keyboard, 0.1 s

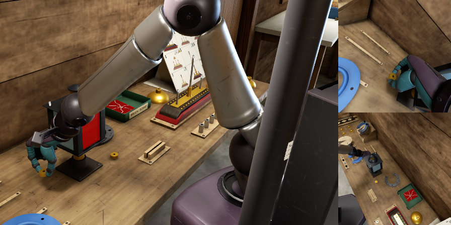R -282 586 750, 0 100 0, -89 0 46, 9, tips 15 30 124, 15 63 125, 7 45 63, -10 41 57, -21 41 52. Camera 665, 4 46 89, 100 -8 0

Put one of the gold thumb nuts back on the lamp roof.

> r23 w1 q3 x9
